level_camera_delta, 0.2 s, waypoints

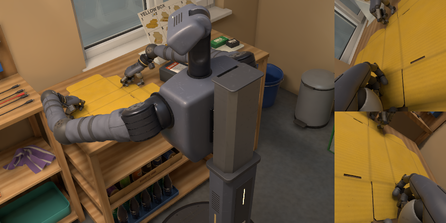R -249 1065 1585, -10 99 -1, -98 -10 -17, 28, tips 14 17 107, 16 76 107, 6 44 75, -10 40 66, -22 39 60. L -502 1065 1371, -6 99 16, -51 10 -85, 29, tips 15 -17 107, 16 -77 108, 6 -44 74, -10 -40 66, -22 -39 60. Base. Camera 1064, -4 62 79, 100 6 0

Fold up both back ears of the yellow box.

R494503486499500500499t504501499i500500500m500500501r500500500l501500500 L498501491500500499499t502499499i500501500m500500500r500500499l500500500 B500500500
